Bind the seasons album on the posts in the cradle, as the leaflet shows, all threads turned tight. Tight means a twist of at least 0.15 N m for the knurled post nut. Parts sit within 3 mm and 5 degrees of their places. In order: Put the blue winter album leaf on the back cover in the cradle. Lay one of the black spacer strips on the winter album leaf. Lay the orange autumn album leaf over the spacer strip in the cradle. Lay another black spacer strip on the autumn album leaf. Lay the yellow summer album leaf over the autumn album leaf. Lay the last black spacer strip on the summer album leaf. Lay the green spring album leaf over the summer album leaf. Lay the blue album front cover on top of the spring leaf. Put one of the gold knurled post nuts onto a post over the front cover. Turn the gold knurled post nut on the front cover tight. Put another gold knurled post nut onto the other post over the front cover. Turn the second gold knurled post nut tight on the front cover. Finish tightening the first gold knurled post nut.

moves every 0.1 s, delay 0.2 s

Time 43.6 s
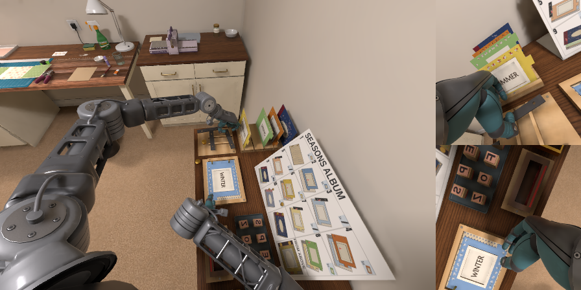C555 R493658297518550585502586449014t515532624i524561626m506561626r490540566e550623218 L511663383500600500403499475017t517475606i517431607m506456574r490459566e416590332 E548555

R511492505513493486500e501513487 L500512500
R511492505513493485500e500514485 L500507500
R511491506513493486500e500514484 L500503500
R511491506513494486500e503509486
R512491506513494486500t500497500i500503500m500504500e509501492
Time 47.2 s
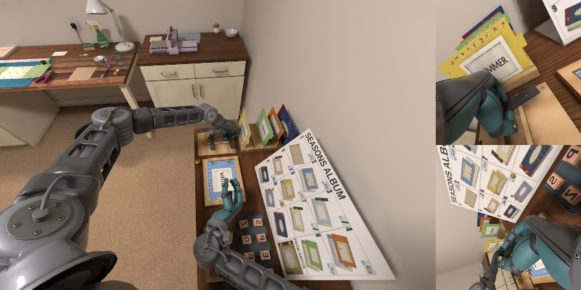C555 R509642307494477597572567520021t515529624i524565626m506565626r490540566e564620210 L512676383500600500403500474009t518471606i518437607m506456573r490459565e419596332 E548555

L500490500t500498500m500500497r500500497
L500483500t500497499m500500497e497491503
L500478499500502500500t500496498i500505499m500500497r500500497e494488502
L499477496500506500500m500500497r500499497
L498481492499511500500
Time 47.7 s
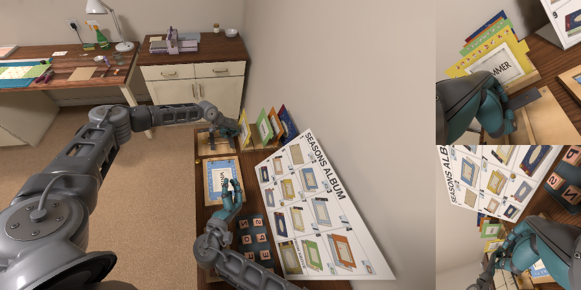C554 R511641309494477597572567520021t515529624i524565626m506565626r490540566e566619212 L514669386500600500403500475008t517470607i518438607m506456568r490459560e419592334 E548555

L497488488499515500500m500500497r500499497
L496495486500518500500
L496499485500519500500
L495500485500519500500i501505498m500499498r500499499
L496500486500519500500
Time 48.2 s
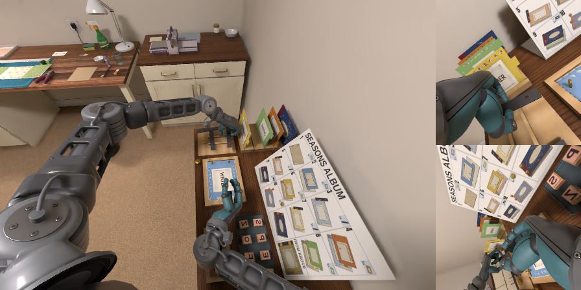C555 R509642307494477597572567520021t515529624i524565626m506565626r490540566e564620210 L510665377500600500400500501008t517470607i518438608m506456565r490458556e415592332 E548555

L496500486500520500500
L496500485499520500500
L496499485499520500500
L496499486500519500500
L496499486500519500500e506498502
